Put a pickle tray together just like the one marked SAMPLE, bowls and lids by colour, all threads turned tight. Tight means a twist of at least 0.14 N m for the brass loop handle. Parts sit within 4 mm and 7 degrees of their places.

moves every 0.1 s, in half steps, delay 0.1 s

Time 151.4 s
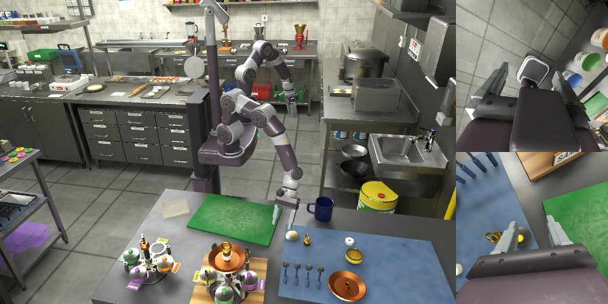C530 R550743508474582449410499544058e533638561 L590707714515598485510483402094e542599698

R561502522498494499500
R542500515499496498500
R521500508
hold
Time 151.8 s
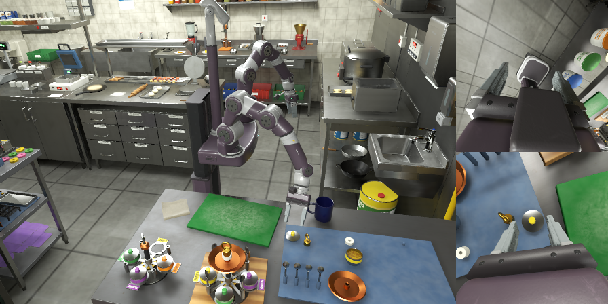C530 R560743512476582448409500541058e538640563 L590707714515598485510483402094e542599698

hold
hold
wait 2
R496500499
R495500497
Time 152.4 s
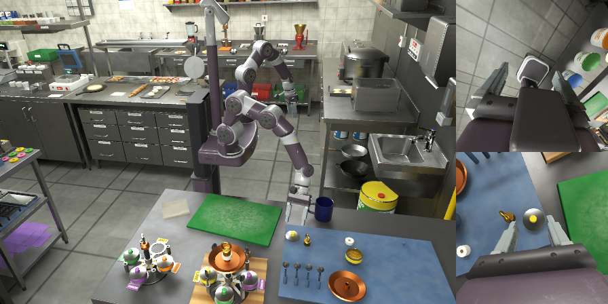C530 R560743512477582448409500541058e538640563 L590707714515598485510483402094e542599698

hold
hold
hold
R493506490500500500471
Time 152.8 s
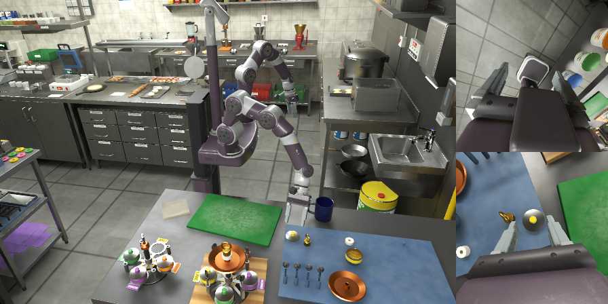C530 R560744511477582448409500541058e538640563 L590707714515598485510483402094e542599698

R488516481
R487530477
R490536480
R492532488
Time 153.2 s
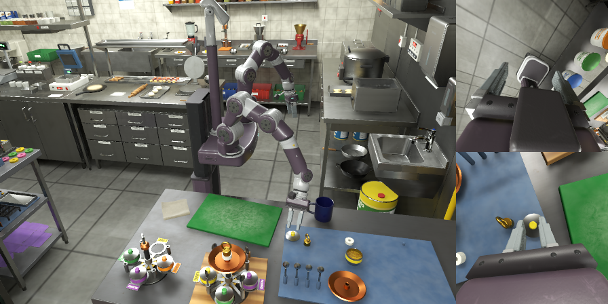C530 R558750507476582448409500541029e539645559 L590707714515598485510483402094e542599698

R494522495
R498512499
R498506501
R498504501
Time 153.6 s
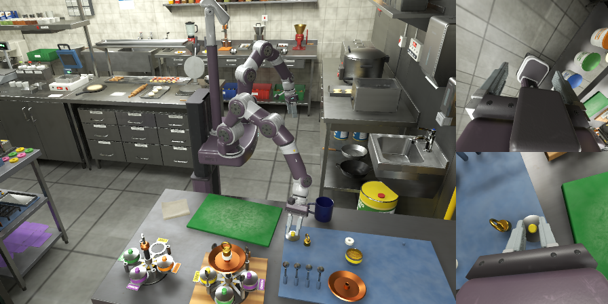C530 R558753506476582448409500541029e539648558 L590707714515598485510483402094e542599698

R498504501
hold
hold
R500498500500500500471
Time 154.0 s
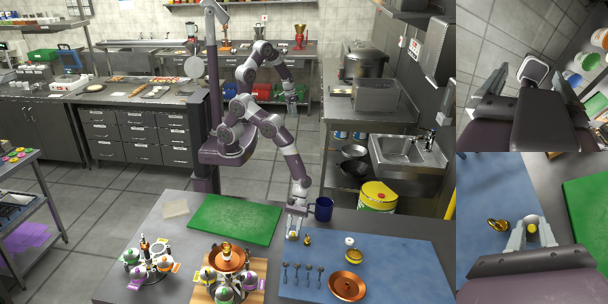C530 R557754506477582448409500541029e539649558 L590707714515598485510483402094e542599698

hold
hold
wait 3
R498486501
R496472501
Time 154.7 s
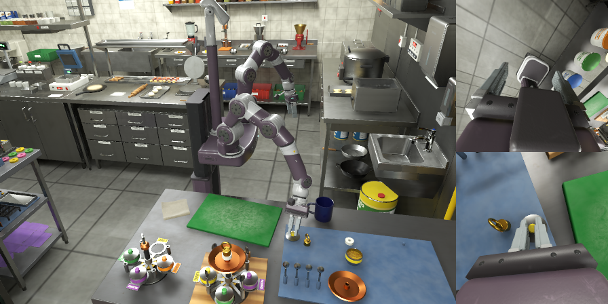C530 R558754506476582448409500541016e539648558 L590707714515598485510483402094e542599698

R496458501
R499446498
R512430492500494500500
R526420484501486502500
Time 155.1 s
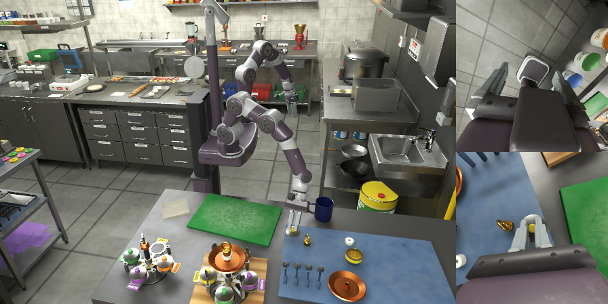C530 R558744506477582448408500540016e537639560 L590707714515598485510483402094e542599698

R552430472501476502500e497468503 Le500498500
R575452459500470500500
R586472453499466498500
R588488453498464499500
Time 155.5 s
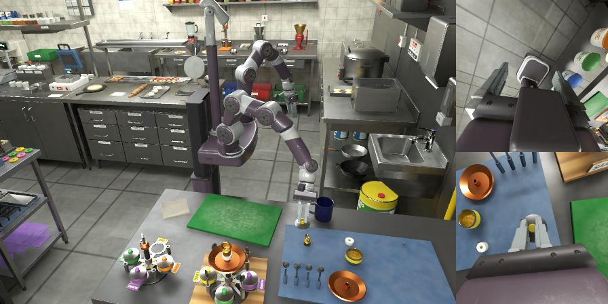C530 R571731499486582445403499523016e539636558 L590707714515598485510483402094e542599698

R590500452498464499500
R591508454499462498500
R591516454499462498500
R589522455499466496500
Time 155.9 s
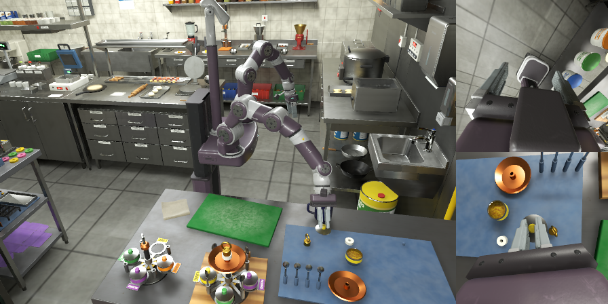C530 R591732489501582443400499496016e546643552 L590707714515598485510483402094e542599698

R582526459497470497500
R569526465497476497500
R552522472499482498500
R536516481499488498500
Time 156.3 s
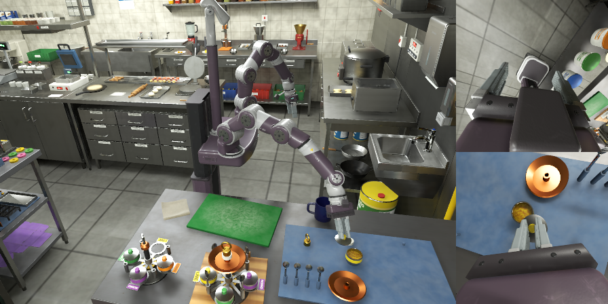C530 R607738480513582445403499477016e553654546 L590707714515598485510483402094e542599698

R516508491
R504502499
hold
hold
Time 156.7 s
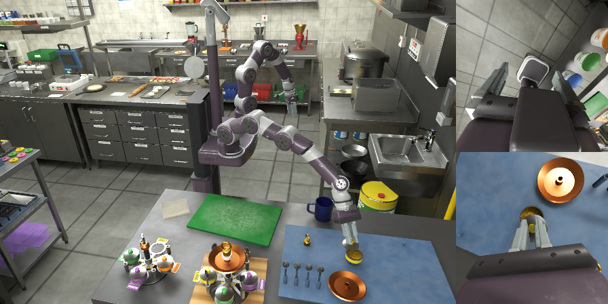C530 R611740478515582445404500473016e553657545 L590706714515598485510483402094e542599698

hold
hold
R502500487
R505500475
R506504471
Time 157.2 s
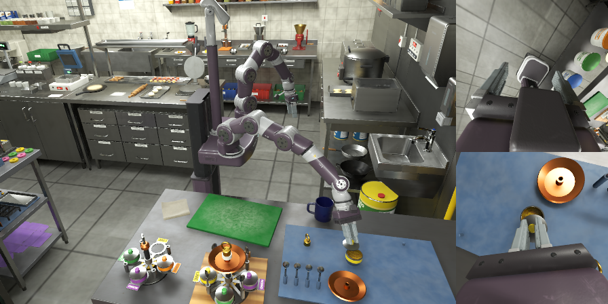C530 R611740476515582445404500473016e554659544 L590707714515598485510483402094e542599698

R507506473
R503508482
R502506491
R499508498
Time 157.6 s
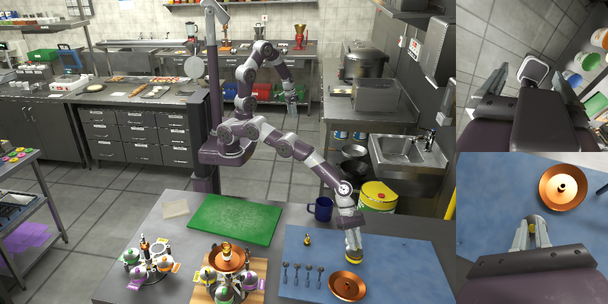C530 R613742471515582445404500473016e554664541 L590706714515598485510483402094e542599698

R498510501
R498510501
R498508501
R499506502
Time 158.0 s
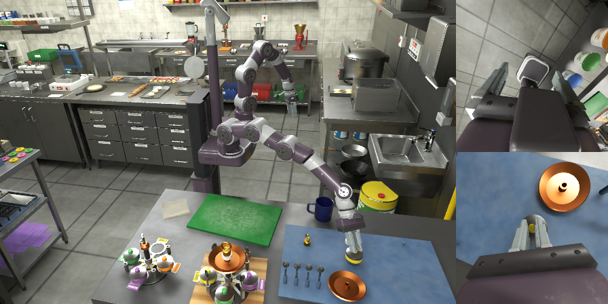C530 R613745471515582445404500473016e555667541 L590706714515598485510483402094e542599698

R499502502500498500540
R497500503500498500540
R496500501500500500540
R498498501499500498524
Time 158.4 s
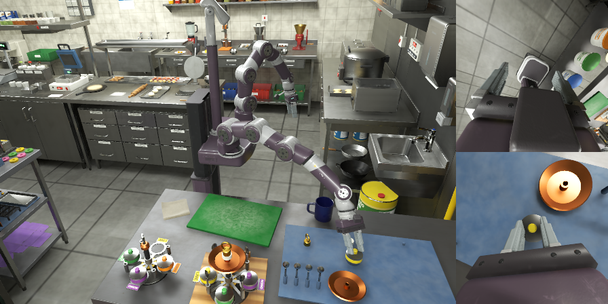C530 R613746471515582445404500472058e555667541 L590707714515598485510483402094e542599698

hold
hold
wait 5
R499496502
hold
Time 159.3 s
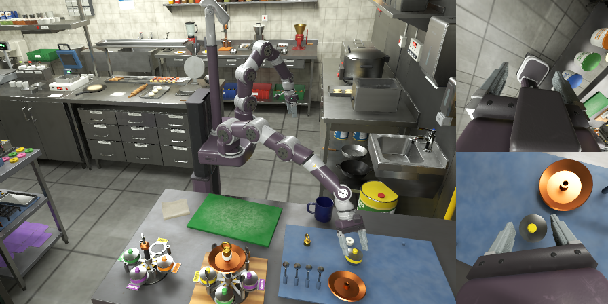C530 R613746471516582445404500472073e554667541 L590707714515598485510483402094e542599698

hold
hold
R497510503
R497522503
